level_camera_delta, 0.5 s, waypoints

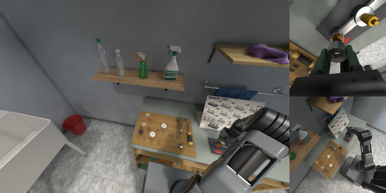R 554 690 290, 0 100 0, 73 0 -68, 40. Base. Camera 808, 0 68 74, 100 0 0

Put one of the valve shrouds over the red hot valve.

R500532500500500500491 B500500500
